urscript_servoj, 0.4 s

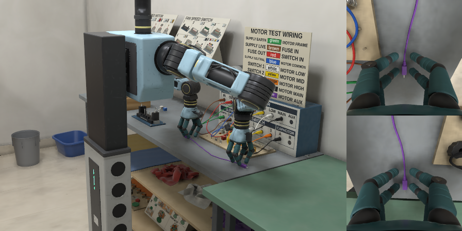R joints 61 63 -95 120 62 -71 58, 353 -232 825, -1 0 -100, 100 6 -1, 20, tips 18 -18 131, 19 18 131, -19 18 131, -19 -18 131. L joints 52 45 -85 116 56 -82 74, 356 131 826, 0 0 -100, -100 -3 0, 21, tips 19 19 131, 19 -18 131, -19 -18 131, -19 18 131. Torso joints 747. Base. Camera -659 -1400 1437, 50 82 -27, 86 -52 1
servoj([1.0586, 1.1068, -1.6580, 2.0943, 1.0799, -1.2331, 1.0196]) # right
rq_move(210) # right
set_thumb([0.018, -0.018, 0.131]) # right
set_index([0.019, 0.018, 0.131]) # right
set_middle([-0.019, 0.018, 0.131]) # right
set_ring([-0.019, -0.018, 0.131]) # right
servoj([0.9120, 0.7795, -1.4893, 2.0169, 0.9834, -1.4315, 1.2859]) # left
rq_move(208) # left
set_thumb([0.019, 0.019, 0.131]) # left
set_index([0.019, -0.018, 0.131]) # left
set_middle([-0.019, -0.018, 0.131]) # left
set_ring([-0.019, 0.018, 0.131]) # left
set_torso([0.747])
set_base([0.000, 0.000, 0.0000])

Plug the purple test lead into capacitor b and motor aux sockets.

servoj([1.0379, 1.0919, -1.6660, 2.0689, 1.0550, -1.2080, 1.0222]) # right
servoj([0.8920, 0.7716, -1.5006, 1.9927, 0.9572, -1.4046, 1.2814]) # left
rq_move(206) # left
set_thumb([0.019, 0.019, 0.132]) # left
set_index([0.019, -0.019, 0.131]) # left
set_base([0.000, 0.000, 0.0002])
